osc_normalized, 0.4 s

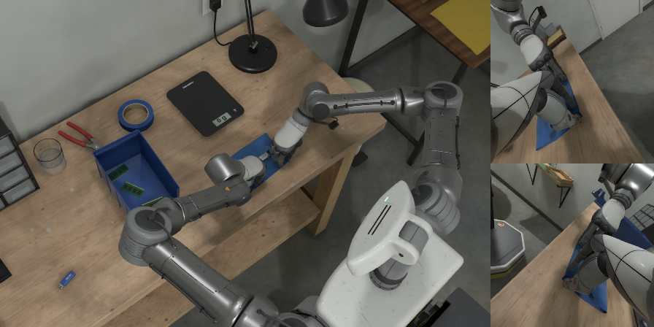R 534 -261 17, 0 4 -100, -1 100 4, 10, tips 15 31 135, 17 67 136, 7 47 80, -11 43 71. L 535 -125 17, 0 -3 -100, -1 100 -3, 9, tips 15 -32 135, 17 -66 136, 7 -47 80, -11 -43 71. Base. Camera -20 543 1586, 34 -38 -86, -68 -73 5

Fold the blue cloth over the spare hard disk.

[-0.005, 0.020, 0.004, 0.000, 0.000, 0.000, 1.00, 0.003, 0.025, 0.001, 0.007, -0.038, 0.001, 0.000, 0.000, 0.000, 0.000, 0.000, 0.000, 0.003, -0.017, -0.004, 0.000, 0.000, 0.000, 1.00, 0.007, -0.030, 0.003, 0.008, 0.045, 0.001, 0.000, 0.000, 0.000, 0.000, 0.000, 0.000, 0.000, 0.000, 0.000]
